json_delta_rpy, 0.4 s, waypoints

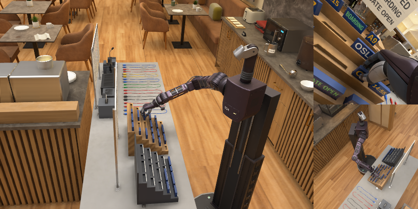R 341 -576 166, 24 -13 -96, 85 -46 27, 8, tips 12 29 105, 20 50 106, 5 51 105, -8 34 53, -17 33 48. Base. Camera 1283 876 1379, -49 -68 -54, -83 56 4

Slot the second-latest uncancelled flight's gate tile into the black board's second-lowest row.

{"arm": {"position": {"x": -6.0, "y": 11.8, "z": 35.4}, "rotation": {"roll": 0.0, "pitch": 0.0, "yaw": 0.4}, "grip": 0.00, "thumb": {"thumb_x": 1.0, "thumb_y": 11.3, "thumb_z": -3.6}, "index": {"index_x": -1.0, "index_y": -5.3, "index_z": -1.7}, "middle": {"middle_x": -0.1, "middle_y": -5.2, "middle_z": -1.9}, "ring": {"ring_x": 0.0, "ring_y": 0.0, "ring_z": -1.9}, "little": {"little_x": -0.1, "little_y": 0.0, "little_z": -1.8}}}
